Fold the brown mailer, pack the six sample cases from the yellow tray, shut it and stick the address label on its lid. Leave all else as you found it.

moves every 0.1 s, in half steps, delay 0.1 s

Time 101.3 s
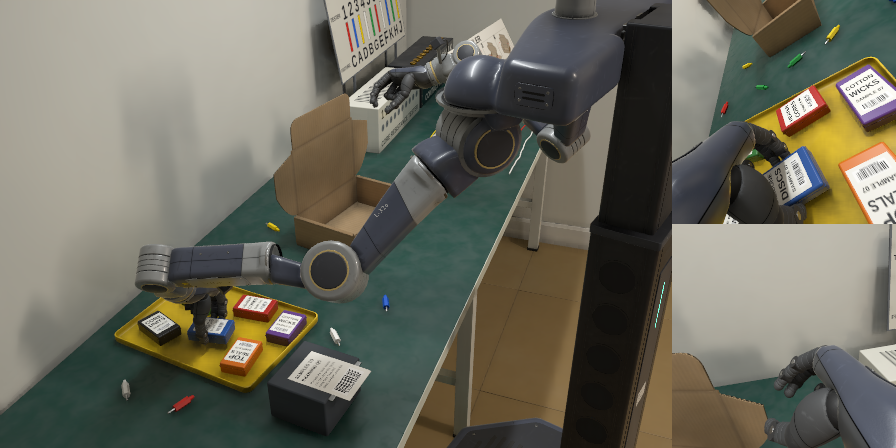C530 R522656669436565458434482573031t515523625i524570626m506570625r490540566l478539559e623667626 L428707520500600500474500403045t515485624i524425625m506426625r490459564l479461557e491652477

L532432536500488500500l501499498e520512477
L551450559500482500500r500500497l500500498e533530489
L563470575500476500500e541542501
L568480581500474500500i499511498m500511497r500499497l500500498e542544508
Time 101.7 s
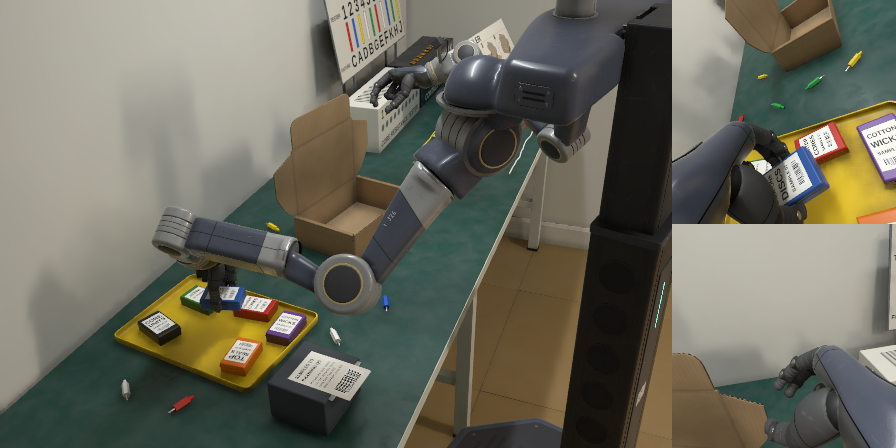C530 R522656668436565458434482573031t515523625i524570626m506570625r490540566l478539559e623667626 L437695529500600500485500401045t516486624i524426625m506426625r490459560l479460554e496656472

L568482581500474500500e536540514
L568482581502474499500
L568482581502474499500t501479496r500499498l500499499
L568482581502474499500
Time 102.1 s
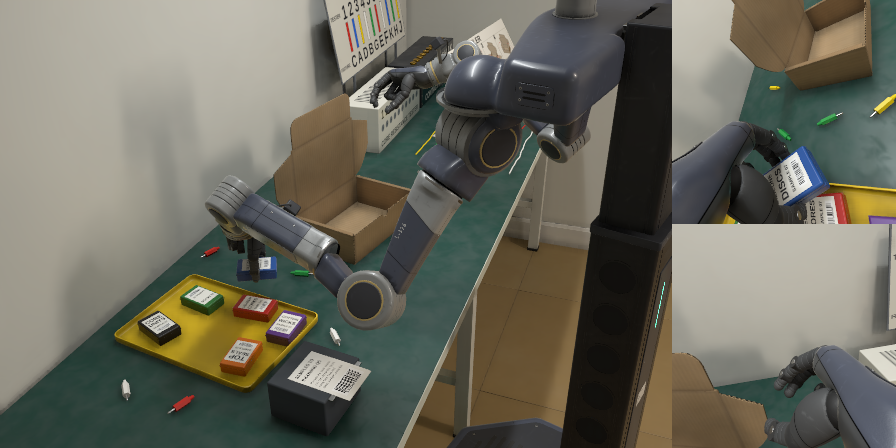C530 R522656669436565458434482573031t515523625i524570626m506570625r490540566l478539559e623667626 L452691548500600500505500400045t516486624i524426625m506426625r490458558l479460552e505665475

L568482581500474500500
L568484581500474500500
L567486582500474500500e502510533
L567490582500474500500e495506537
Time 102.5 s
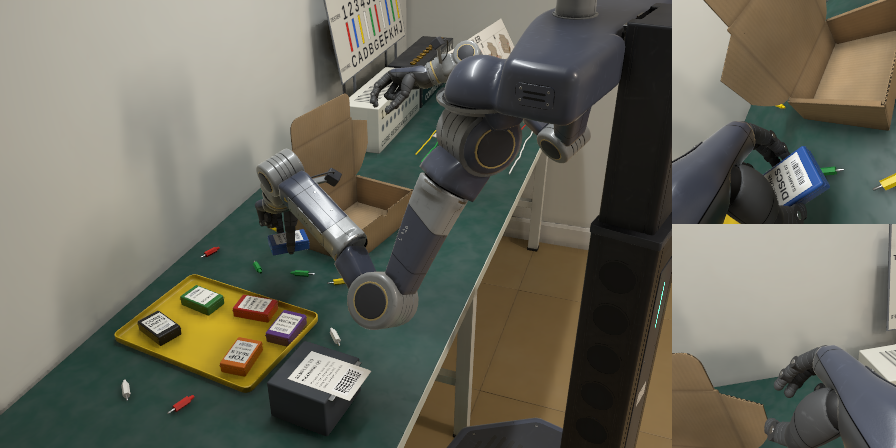C530 R522656669436565458434482573031t515523625i524570626m506570625r490540566l478539559e623667626 L467688566500600500525500403045t516486624i524426625m506426625r490458557l478459552e509670482

L564494582503474500500e493504546
L562498586503474500500
L562500586500472500500
L561500585500472500500
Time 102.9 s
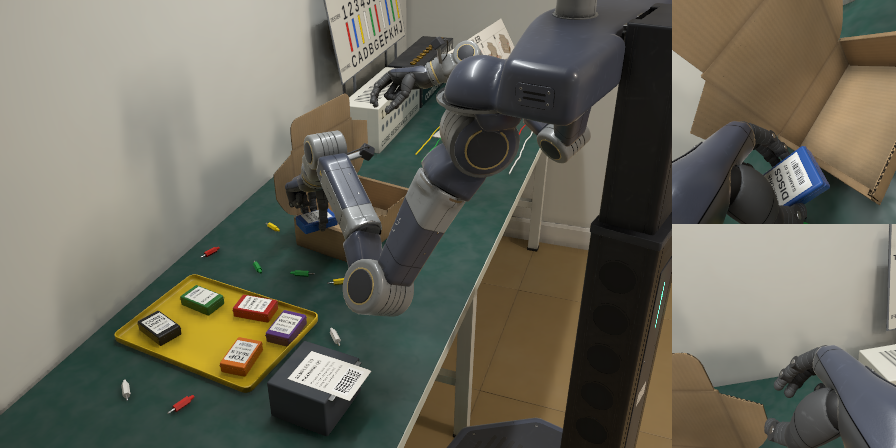C530 R522656669436565458434482573031t515523625i524570626m506570625r490540566l478539559e623667626 L481687585500600500544500410045t516486624i524426625m506426625r490458557l478459552e508671492

L562498586502474499500
L564498585502474499500
L563500583501472502500e488474590
L561500585501472502500e494468596
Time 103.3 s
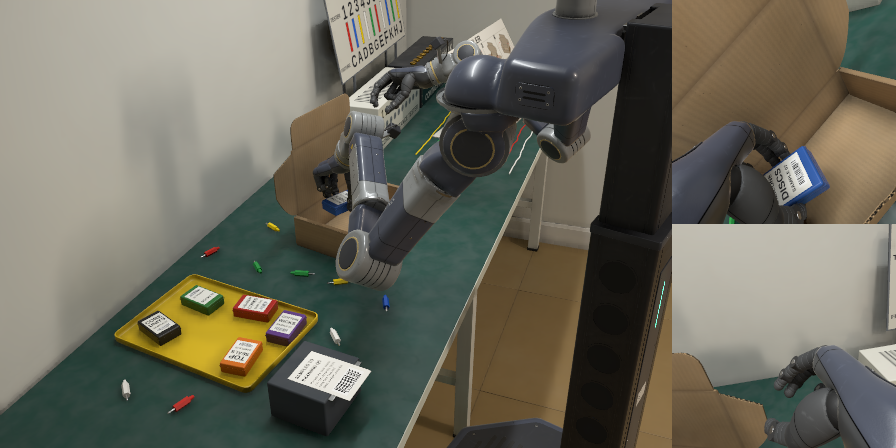C530 R522656669436565458434482573031t515523625i524570626m506570625r490540566l478539559e623667626 L495687604500600499561499421045t516486624i524426625m506426625r490458557l478459552e505669509

L562500586502474499500e506466601
L563504583502474499500e519466600
L557516577501476502500e530468591
L540548555501484502500
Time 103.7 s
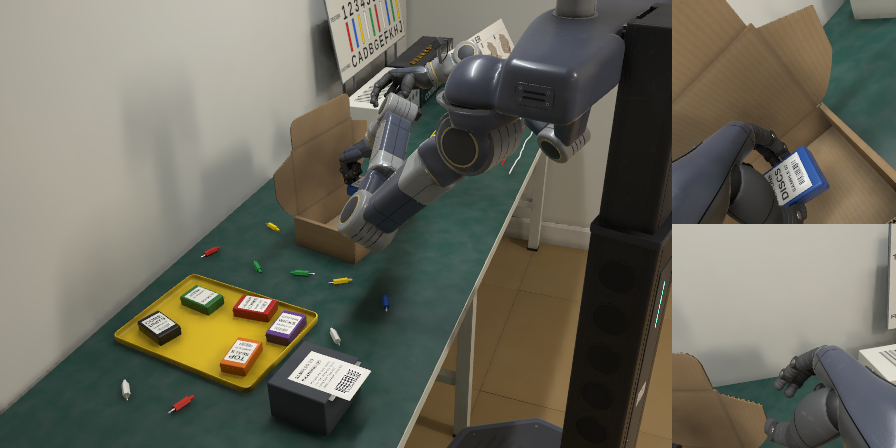C530 R522657669436565458434482573031t515523625i524570626m506570625r490540566l478539559e623667626 L508688623500600499576500435045t516486624i524426625m506426625r490458557l478459552e506661531

L519578528502492499500t500479496r499499499l500499499
L505584509502496499500
L499574498
L499554496
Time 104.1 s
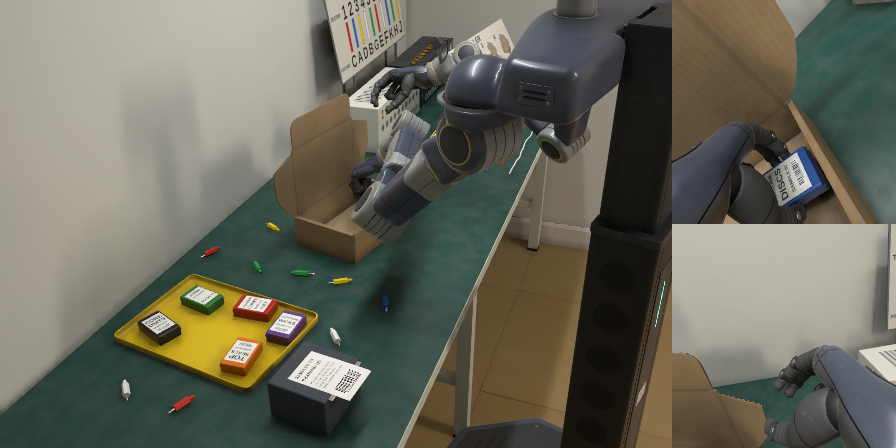C530 R522656669436565458434482573031t515523625i524570626m506570625r490540566l478539559e623667626 L512704630500600499580500440045t515486624i524426625m506426625r490457556l478458551e513661538

L500534497
L500516497
L500504497
hold
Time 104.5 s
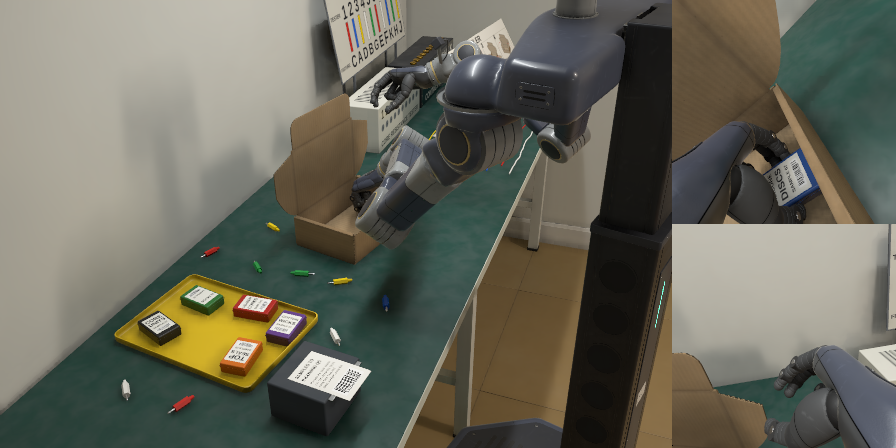C530 R522656669436565458434482573031t515523625i524570626m506570625r490540566l478539559e623667626 L512711630500600500580500440045t515486624i524426625m506426625r489457556l478458551e515663536

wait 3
L499498496
hold
L499498496
hold
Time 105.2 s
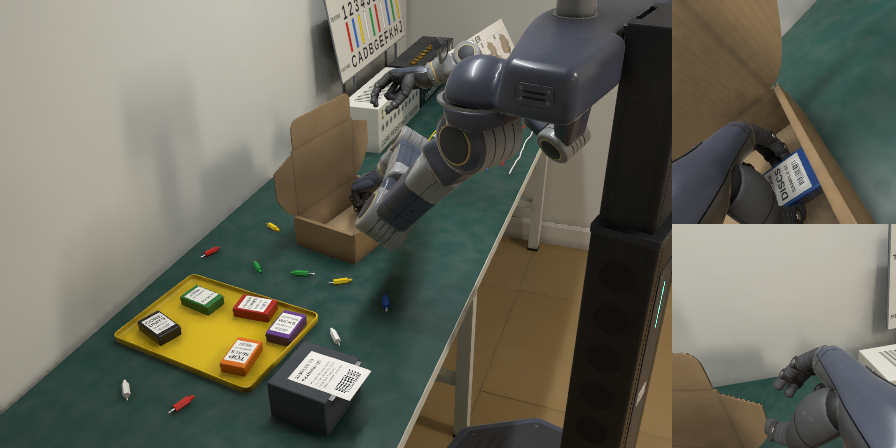C530 R522656669436565458434482573031t515523625i524570626m506570625r490540566l478539559e623667626 L512711629500600500580500440045t515486624i524426625m506426625r489457556l478458551e515664536

hold
L500496497t501484498i499508499m500508498
Lt500494500i500503500m500503500
L500494497t500501500i500499500m500499500
L502490499t500502500i500498500m500498500
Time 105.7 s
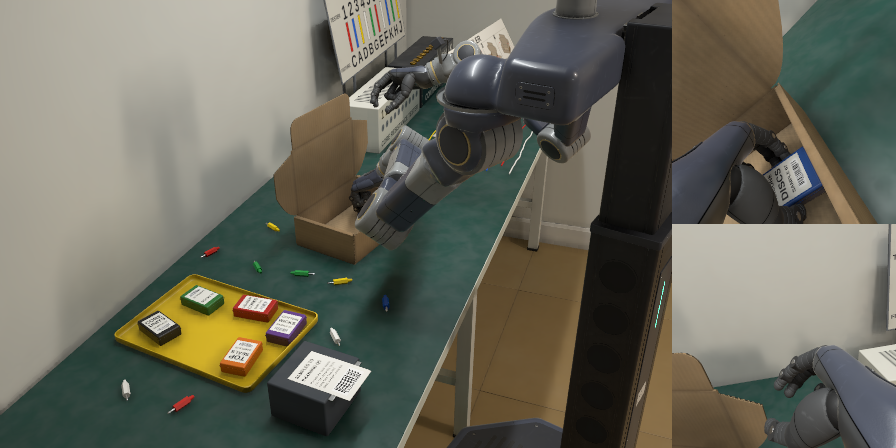C530 R522656669436565458434482573031t515523625i524570626m506570625r490540566l478539559e623667626 L512711629500600500580500440046t515486624i524426626m506426625r489457556l478458551e514664536

L502474499t500503500i500497500m500497500
L503456497t500504500i500496500m500496500e488486508
L503432495t500510500i500487500m500487500r500502504l501502503e484480512
L502416490t500517500i500480500m500480500r500501503l500501503e484480512
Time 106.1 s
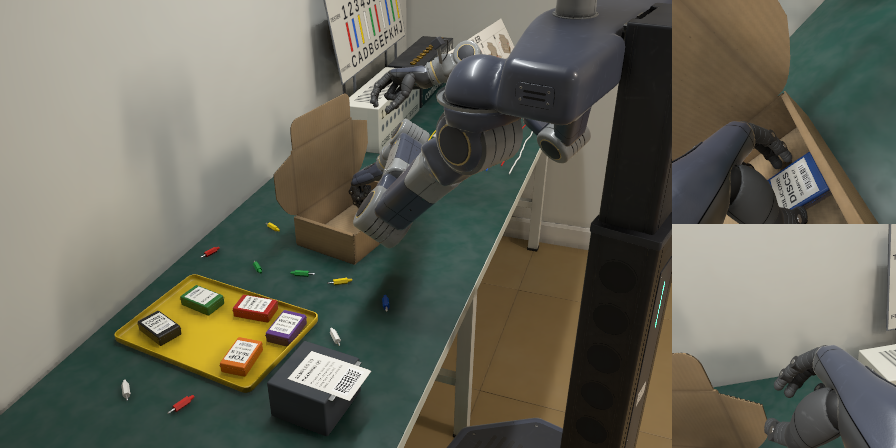C530 R522656669436565458434482573031t515523625i524570626m506570625r490540566l478539559e623667626 L512705629500600500580500440052t515490624i524422626m506422626r489457556l478458551e513662537

L492416475t500520499i500480500m500475500r500502507l501502505e479486500
L476428455i500487499r500500504l500501503
L458458433i500492498r500500504
R499498496500500500500 L445488416r500500502l500500502
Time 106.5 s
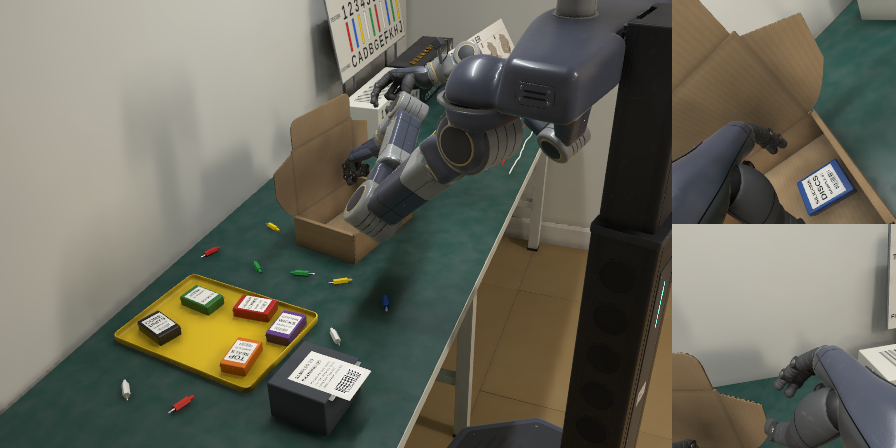C530 R522657669436565458434482573031t515523625i524570626m506570625r490540566l478539559e623667626 L510688624500600500580500440096t515511623i524399626m506396626r490459562l478460556e509660535

L439502410500498500500r500500502
L439504410r500500502e494528417
L439502410l501500502
L439502410r500501501
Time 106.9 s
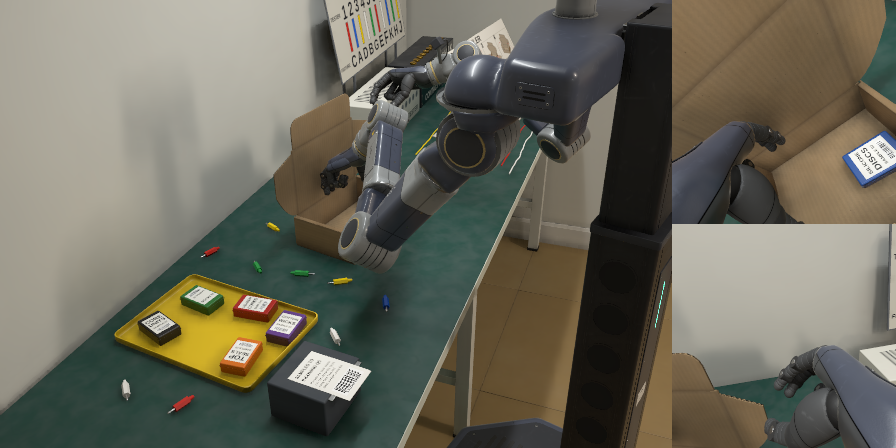C530 R522656669436565458434482573031t515523625i524570626m506570625r490540566l478539559e623667626 L497687606500600501581500441096t515512623i524395624m506394626r490459565l478460558e506667518

L439502410497498500500
L439502410e520520432
L438504411e525518435
L436504412e529516442
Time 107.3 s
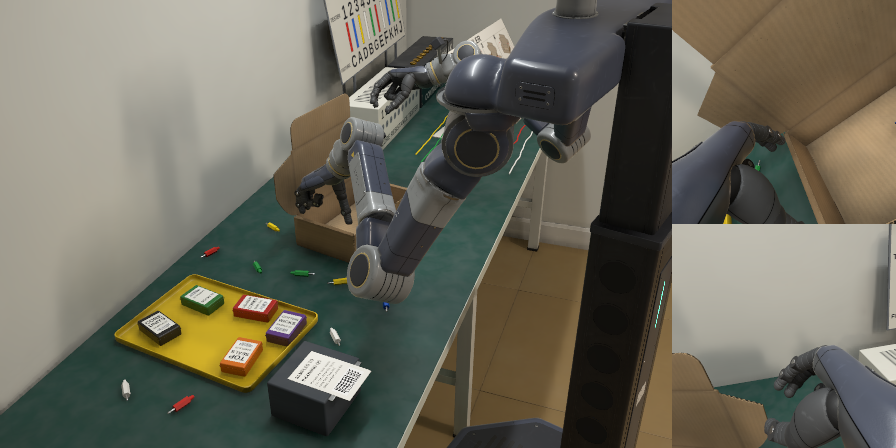C530 R522657669436565458434482573031t515523625i524570626m506570625r490540566l478539559e623667626 L483687586500600500581500441096t515512623i524395624m506394626r490460566l479460559e510673501

L432506419e523510453
R502498499 L423508427500498500500e512502463
L413512438e498494473
L407516449e483488478
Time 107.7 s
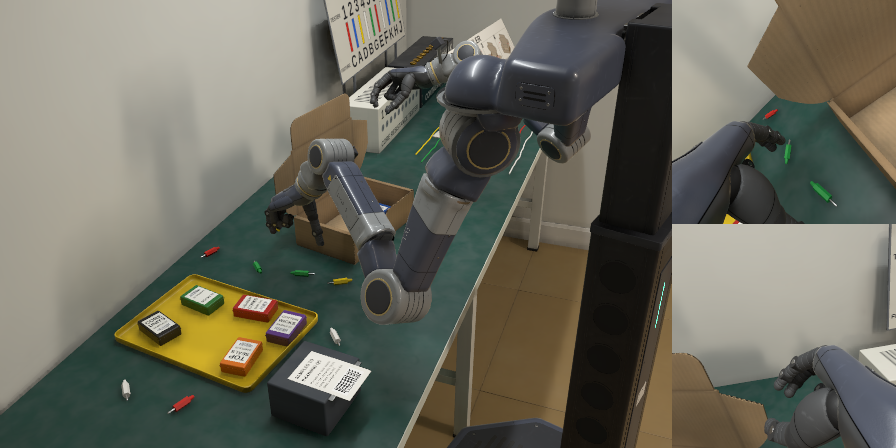C530 R522656669436565458434482573031t515523625i524570626m506570625r490540566l478539559e623667626 L467689569500600500581500442096t515512623i524395624m506394626r490460566l479460559e515675490

L405518453e474484483
L405518456e468480485
L405518456501498502500e465478488
L405518456e464474489
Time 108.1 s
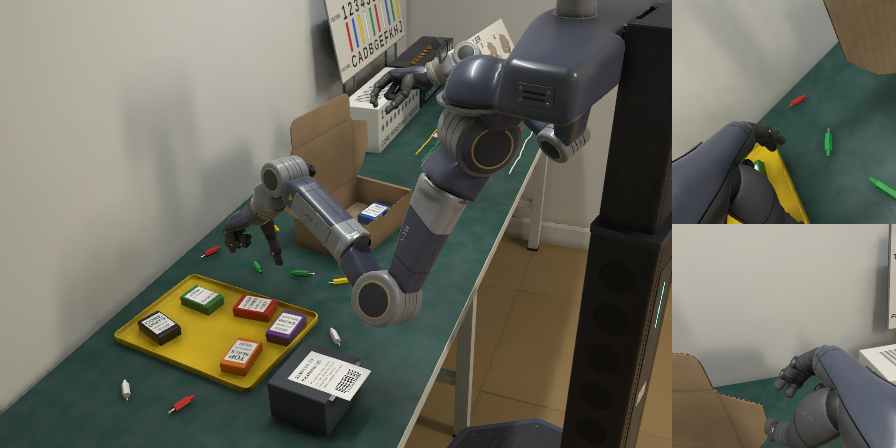C530 R522656669436565458434482573031t515523625i524570626m506570625r490540566l478539559e623667626 L446693558501600500581499442096t515512623i524395624m506394626r490460566l479460559e510672486

L411516459
L420514464
L437512470
L455506479500498503500
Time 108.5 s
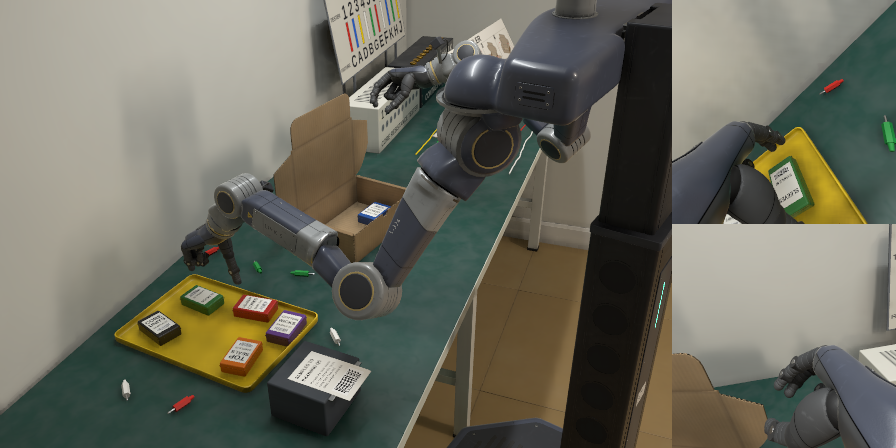C530 R522656669436565458434482573031t515523625i524570626m506570625r490540566l478539559e623667626 L426697550501600500582499442096t515512623i524395624m506394626r490460566l479460559e502666484

L477502489
hold
L503498500500500500500
L503498500
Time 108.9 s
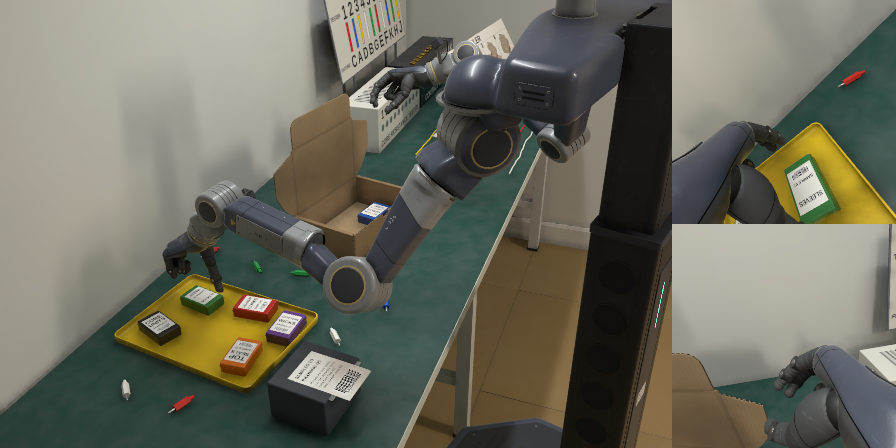C530 R522656669436565458434482573031t515523625i524570626m506570625r490540566l478539559e623667626 L419698547500600500582500443096t515512623i524395624m506394626r490460566l479460559e500664484

hold
hold
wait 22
L502516499t500491501i500509501m500504499
L502534499
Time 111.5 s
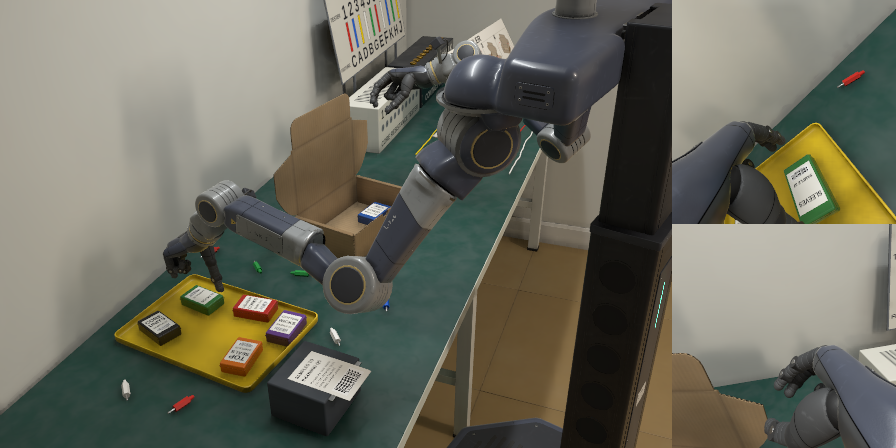C530 R522656669436565458434482573031t515523625i524570626m506570625r490540566l478539559e623667626 L419699547500600500582500443096t515512623i524395624m506394626r490460566l479460559e500664484

L503544500t500492501i500507501m500504500
L502544499t500494500i500506500m500506500
L502536499t500494500i500505500
L503526497t500495500i500505500m500505500
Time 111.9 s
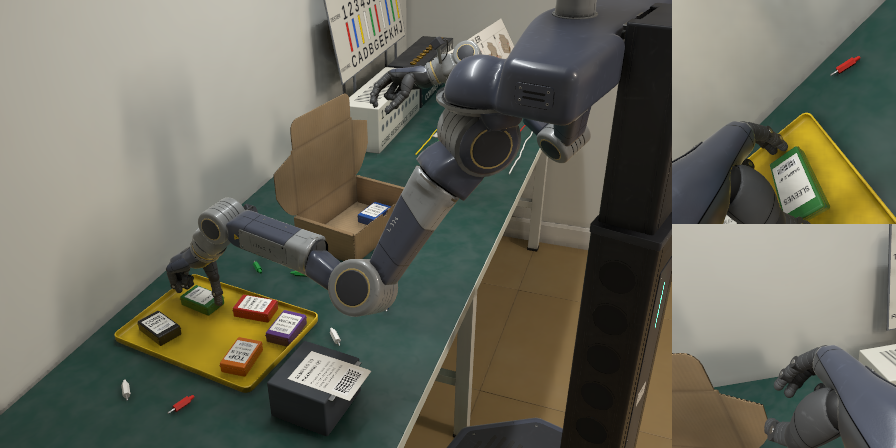C530 R522656669436565458434482573031t515523625i524570626m506570625r490540566l478539559e623667626 L419708547500600500582499443082t515501624i524407625m506401625r490460566l479460559e502666485

L503514497i500505500m500505500
Lt500499500i500501500m500505500
Lm500505500
Lm500505500
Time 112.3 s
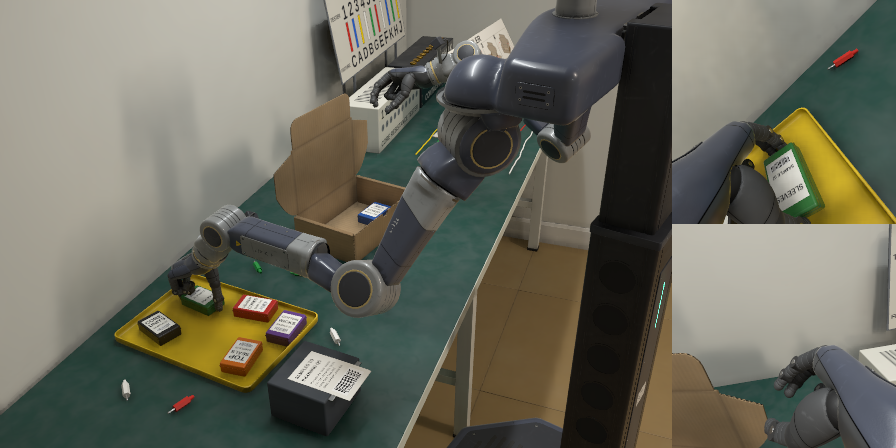C530 R522656669436565458434482573031t515523625i524570626m506570625r490540566l478539559e623667626 L419711547500600500582500443076t515499624i524408625m506408625r490460566l479460559e503667486

Lt500497500i500502500m500501500
Lt500489501i499506501m500503500r500500499l500500499
Lt501480501i499509501m500507500r500500497l500500497
Lt501476499i499511500m500510499
Lt501478499r500500497
Li499512500r500500497l501499498
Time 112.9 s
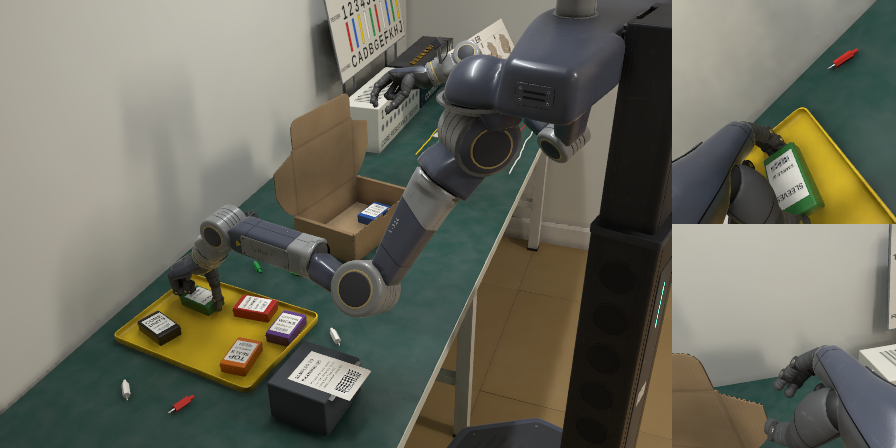C530 R522656669436565458434482573031t515523625i524570626m506570625r490540566l478539559e623667626 L419711547500600500582500443073t515497624i524409625m506409625r490460562l478460556e503667486

L501500502m500510499l501499498
Lr500500497l501499498
hold
Lr500499497l500500498
hold
Lr500499498l500500498
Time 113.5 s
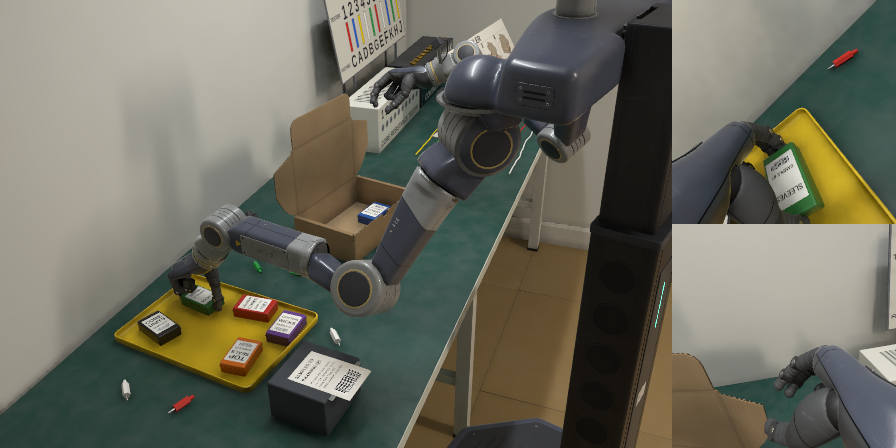C530 R522656669436565458434482573031t515523625i524570626m506570625r490540566l478539559e623667626 L419711547500600500582500443073t515497624i524409625m506409625r490459558l478459553e503667486

L502486499
L502464499e488490492
L510442502r500499499l500499499
L528430510
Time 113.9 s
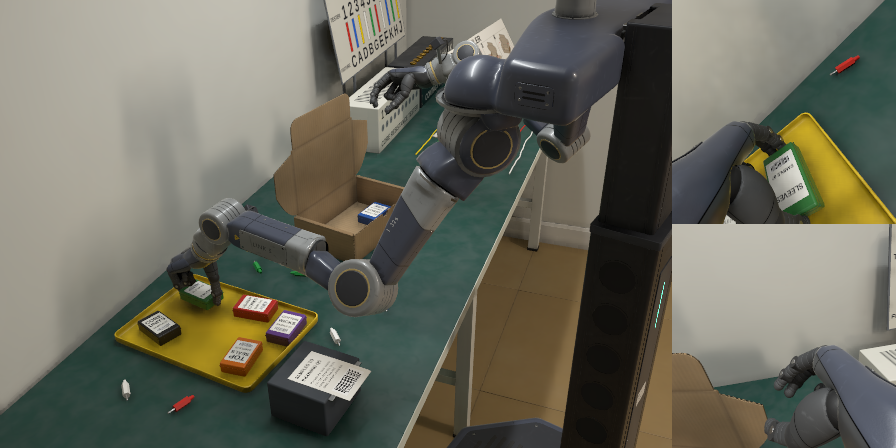C530 R522656669436565458434482573031t515523625i524570626m506570625r490540566l478539559e623667626 L419706547500600500582500443073t515497624i524409625m506409625r490459557l478459552e502666485

L552438523500502500500
L577458533i500511500r500499499
L590474538
L594480540e529522506
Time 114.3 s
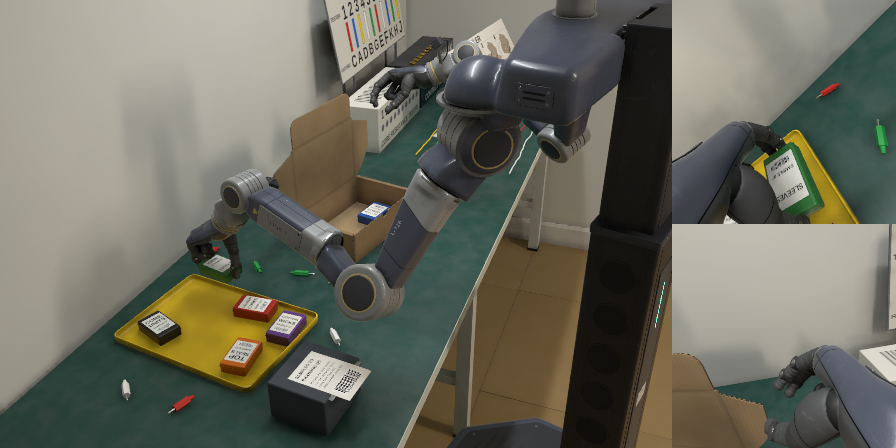C530 R522656669436565458434482573031t515523625i524570626m506570625r490540566l478539559e623667626 L433694553500600500582500442073t515497624i524409625m506409625r490458556l478458551e504668484

L595482542
L594482540
L594482543500502500500
L594482543
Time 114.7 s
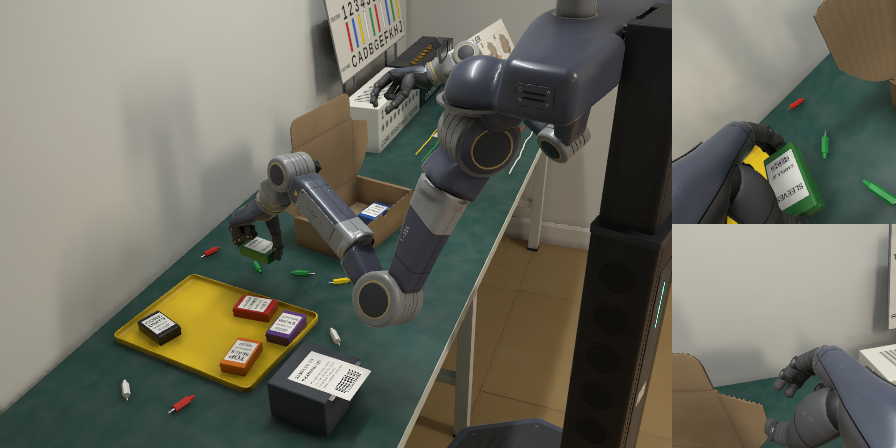C530 R522656669436565458434482573031t515523625i524570626m506570625r490540566l478539559e623667626 L453690562499600500582500442073t515497624i524409625m506409625r490457556l478458551e512673486

L588484548499502498500e503504521
L583488558e487496527
L574492569e479492537
L566496578502502499500e473488548
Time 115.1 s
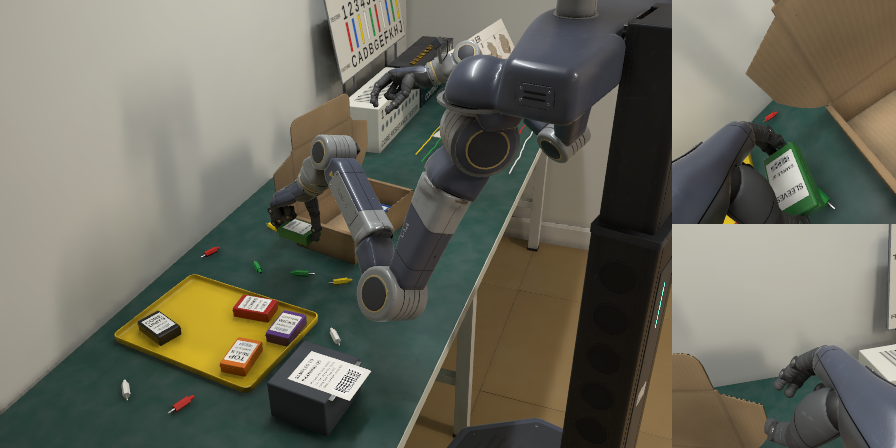C530 R522656669436565458434482573031t515523625i524570626m506570625r490540566l478539559e623667626 L474687576500600499581500442073t515497624i524409625m506409625r490457556l478458551e512674494

L561500582e469484556
L560500583e470480563
L556504582500502500500
L556514579
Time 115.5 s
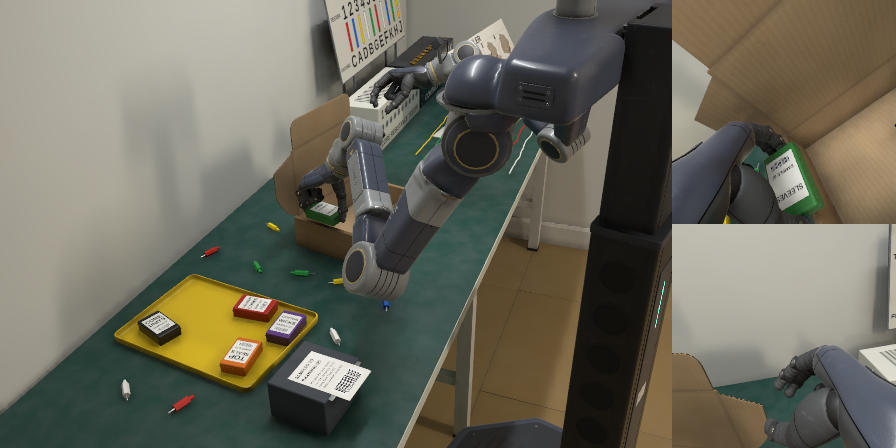C530 R522656669436565458434482573031t515523625i524570626m506570625r490540566l478539559e623667626 L486687592500600500581500441073t515497624i524409625m506409625r490457556l478458551e508671504

L544538562
L523568536
L509582513e520516490
L501576502e518514484
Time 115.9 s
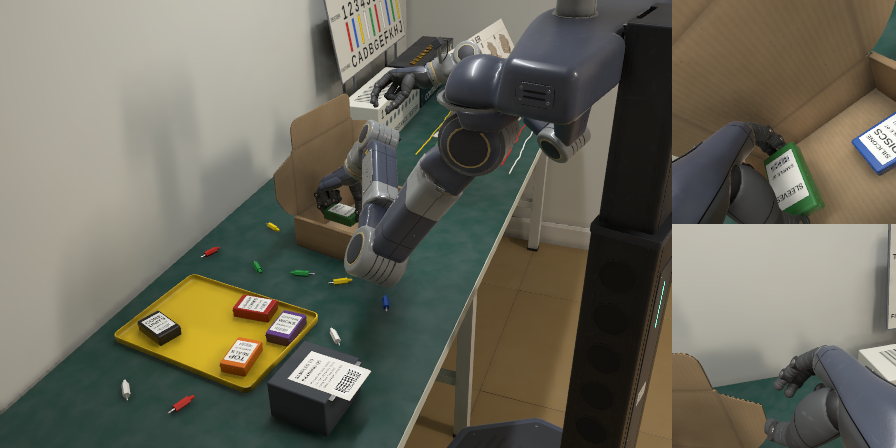C530 R522657669436565458434482573031t515523625i524570626m506570625r490540566l478539559e623667626 L494699604500600499580499440073t515497624i524409625m506409625r490457556l478458551e508670513

L497560497e517512485
L497542497e512508489
L500522497e506504495
L500508497
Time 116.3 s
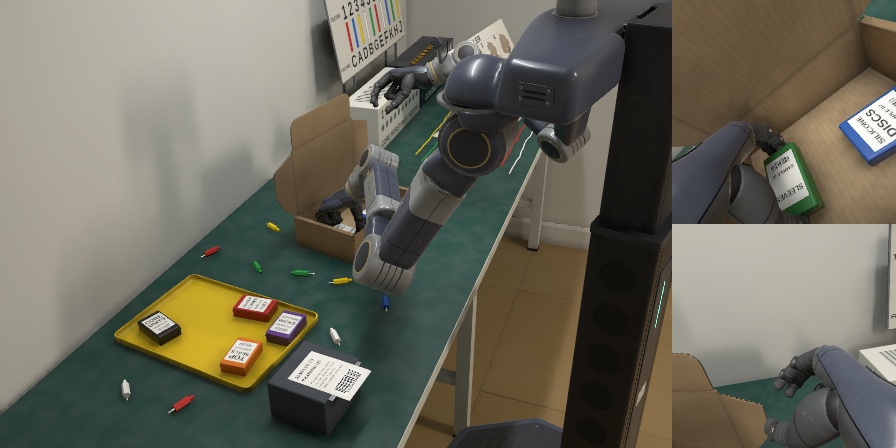C530 R522656669436565458434482573031t515523625i524570626m506570625r490540566l478539559e623667626 L493711604500600499580499440073t515497624i524409625m506409625r490457556l478458551e512672511

Lt502478499
hold
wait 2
Lt502484500i499508501m499508500
L502496499t500495500i500503500m500503500
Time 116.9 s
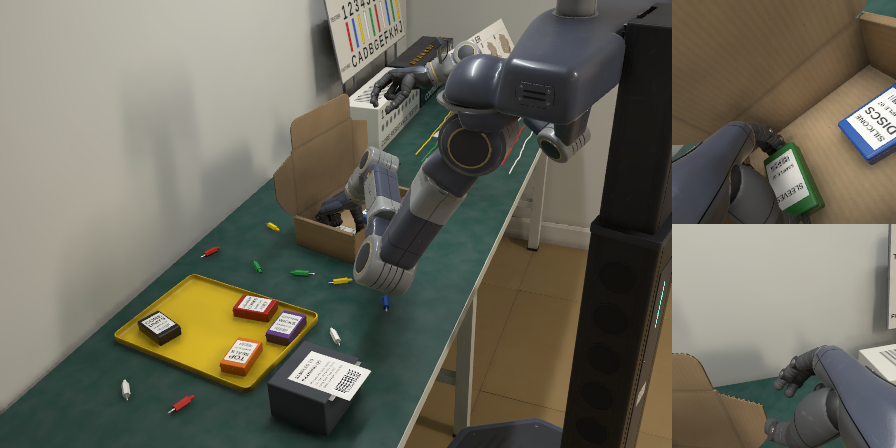C530 R522656669436565458434482573031t515523625i524570626m506570625r490540566l478539559e623667626 L493711604500600499580500440073t515497624i524409625m506409625r490457556l478458551e512673510

Lt500501500i500499500m500499500
L500492497t499502500i500498500m500498500
L500476497t500503500i500497500m500496500
L502456496t500503500i500496500m500496500
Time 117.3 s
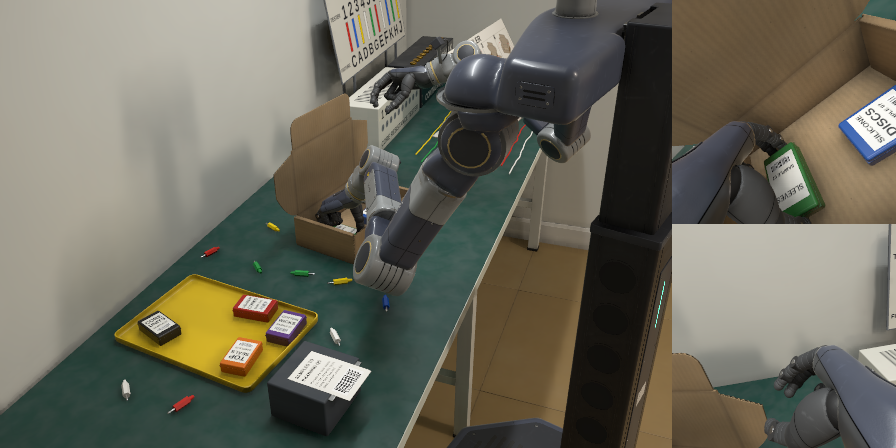C530 R522656669436565458434482573031t515523625i524570626m506570625r490540566l478539559e623667626 L493710604500600499580500440078t515500624i524407625m506407625r490457556l478458551e512673510

L505436496t500510500i500489500m500489500r500500503l500502504
L505420493t500511499i500491500m500489500r500501503l500501503
L496416480500502500500i499494499m500492500r500502507l501502506e473482508
L483424462i499498499r500501504l501500503e475486490
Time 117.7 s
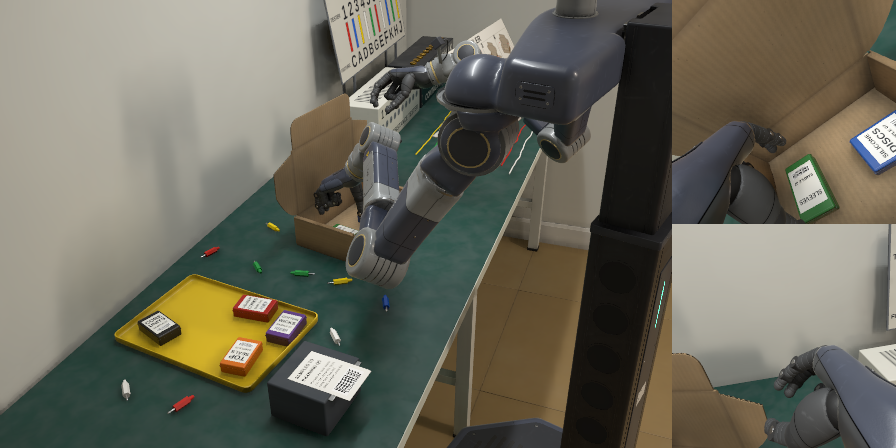C530 R522656669436565458434482573031t515523625i524570626m506570625r490540566l478539559e623667626 L494695603500600500580500440096t515510624i524396625m506395625r490458559l478460554e509670513

L462456438500504500500r500500504l500500503e491502460
L447488419500506500500r500500502l500500502e511518434
L443502411500506500500r500500502e525524428
L443504411500506500500r500500502e531520433
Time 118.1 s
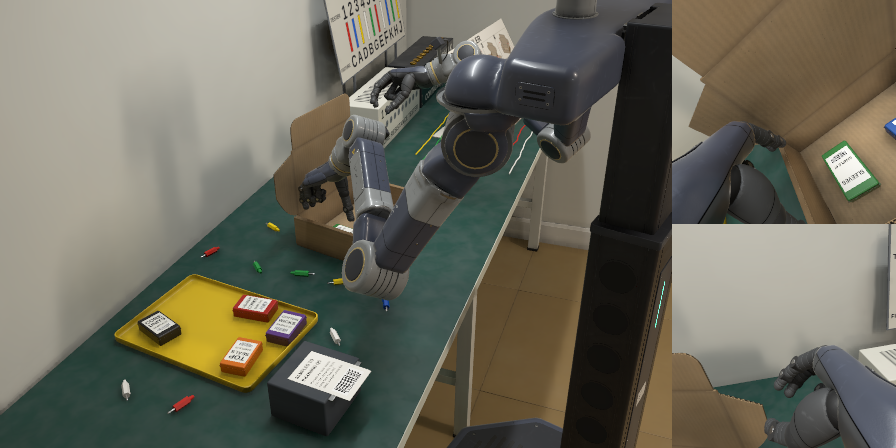C530 R522656669436565458434482573031t515523625i524570626m506570625r490540566l478539559e623667626 L485687589500600500578500437096t515512623i523398626m506394625r490459564l478460558e507671504

L442506413499506498500l500500501e532514440
L437506417500506500500r500501501e527510449
L430506423500506500500r500501501
L424508428
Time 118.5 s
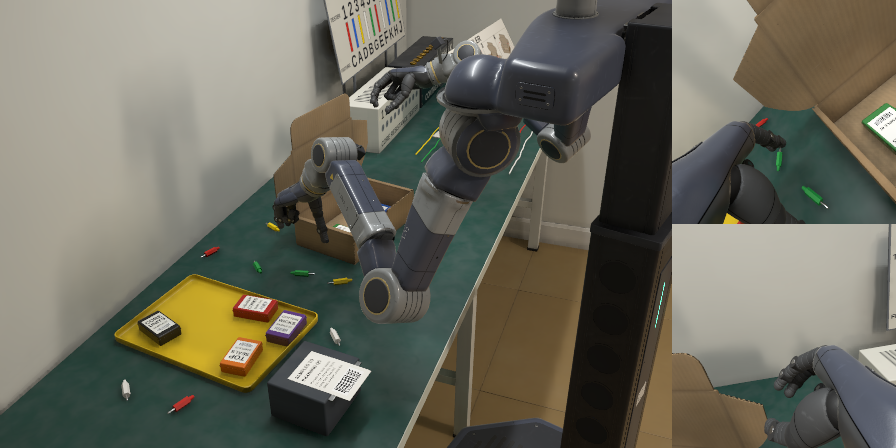C530 R522656669436565458434482573031t515523625i524570626m506570625r490540566l478539559e623667626 L471688571500600500575500434096t515512623i523398626m506394625r490460565l478460559e515675490

L419510435498502501500
L416512441498504501500
L414512442
L414512442e473478476
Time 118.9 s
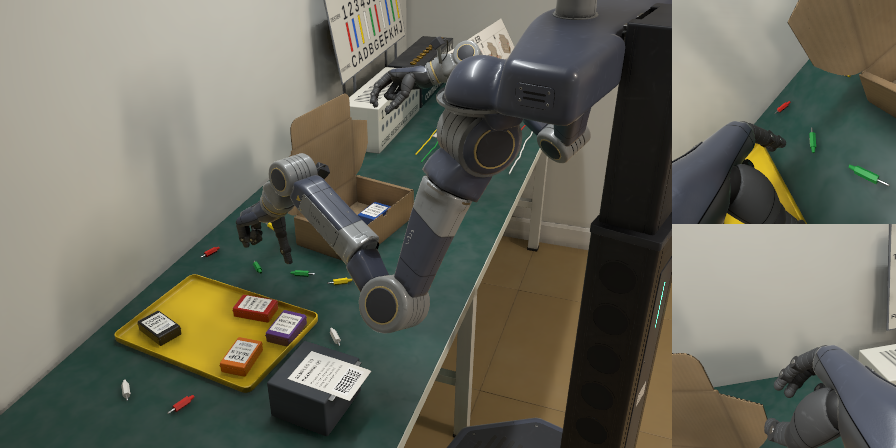C530 R522656669436565458434482573031t515523625i524570626m506570625r490540566l478539559e623667626 L452691557500600499573499432096t515512623i523398626m506394625r490460566l478460559e514674484

L414512442501502502500l501501501e469474477
L414512442e467474481
L416512444500502500500
L416510444500502500500
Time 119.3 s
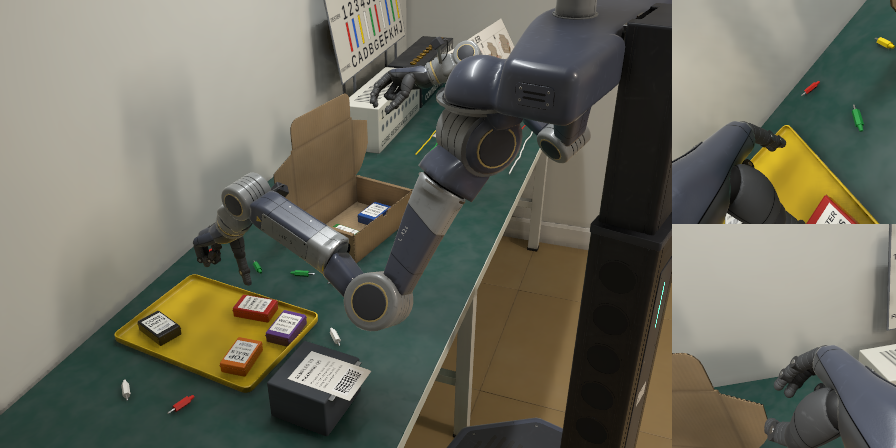C530 R522656669436565458434482573031t515523625i524570626m506570625r490540566l478539559e623667626 L430694544500600499572499430096t515512623i523398626m506394625r490460566l479461560e505667479

L416510444
L417510445501502502500
L423510448
L429510453
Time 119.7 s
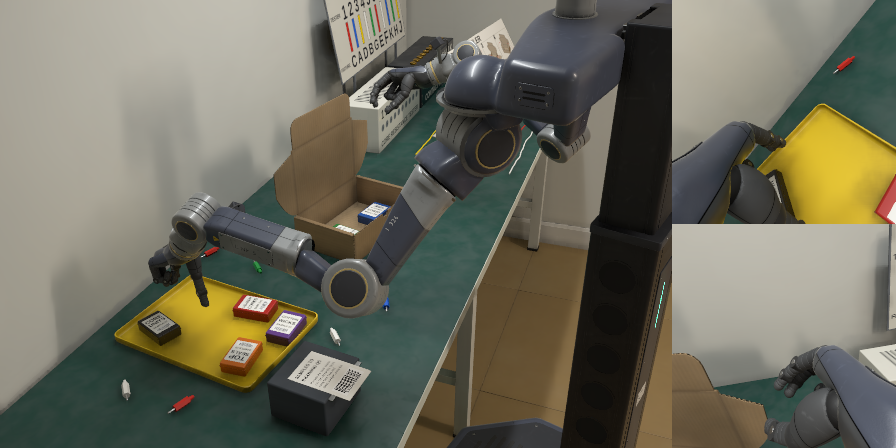C530 R522656669436565458434482573031t515523625i524570626m506570625r490540566l478539559e623667626 L414697533501600500571499429096t515512623i523398626m506394625r490460566l479461560e499661478

L446508462500502503500
L461504473
L480500486
hold
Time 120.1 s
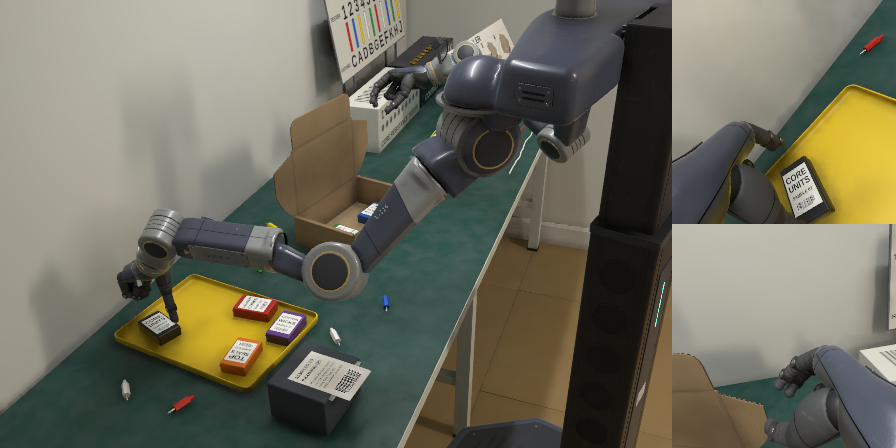C530 R521656669436565458434482573031t515523625i524570626m506570625r490540566l478539559e623667626 L402699526500600500570500429096t515512623i523398626m506394625r490460566l479461560e492654480

hold
hold
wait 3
L504498499
hold
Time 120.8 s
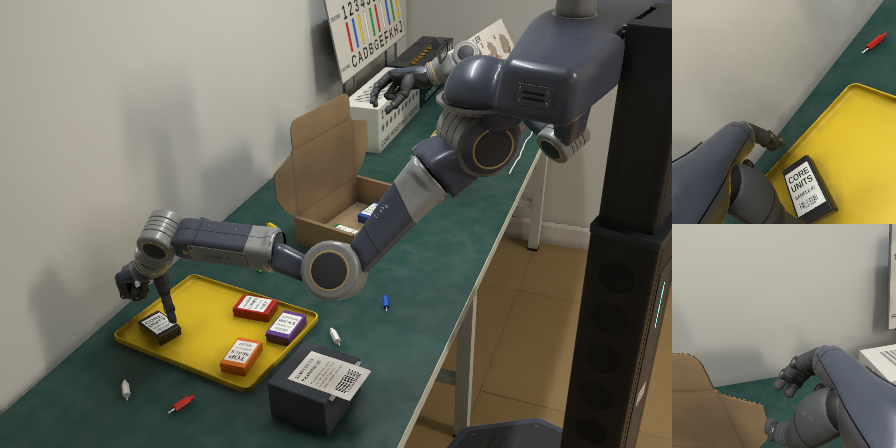C530 R522656669436565458434482573031t515523625i524570626m506570625r490540566l478539559e623667626 L402698526500600500570500429096t515512623i523398626m506394625r490460566l479461560e491654480

hold
hold
L502516499t500496501i501502500m500505500
L500534497i501502500
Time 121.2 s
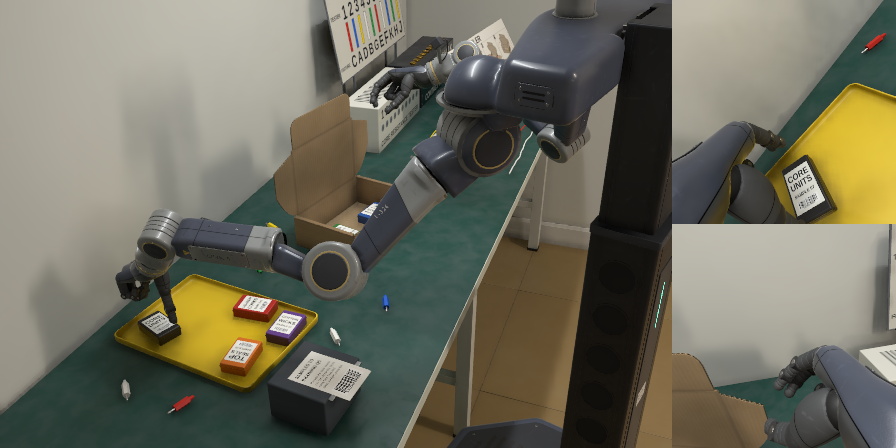C530 R522656669436565458434482573031t515523625i524570626m506570625r490540566l478539559e623667626 L402699526499600500570500429096t515512623i523399626m506394625r490460566l479461560e491654480

L500544497t500496501m500505500e498500507
L502544499t500494500m500505500e498502507
L502536499t500494500i500496498m500505500
L503524500t500495500i500494498m500505500
